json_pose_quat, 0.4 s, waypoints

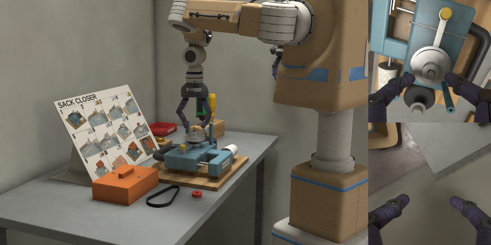R 484 -398 250, 5 -2 -100, 99 -14 5, 58, tips 0 -38 146, 0 37 147. L 437 166 149, -1 0 -100, 75 66 -1, 42, tips 0 30 146, 0 -29 146. Base. Camera -679 1217 512, 72 -65 -23, -67 -74 0
{"right": {"position": [0.484, -0.398, 0.250], "rotation": [0.024, 0.754, 0.656, 0.014], "gripper": 0.058, "thumb": [0.000, -0.038, 0.146], "index": [0.000, 0.037, 0.147]}, "left": {"position": [0.437, 0.166, 0.149], "rotation": [0.004, -0.410, -0.912, 0.002], "gripper": 0.042, "thumb": [0.000, 0.030, 0.146], "index": [0.000, -0.029, 0.146]}, "base": [0.000, 0.000, 0.000]}

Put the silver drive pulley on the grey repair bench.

{"right": {"position": [0.484, -0.397, 0.250], "index": [0.000, 0.038, 0.147]}, "left": {"position": [0.438, 0.168, 0.126], "rotation": [-0.001, -0.411, -0.912, 0.001]}}
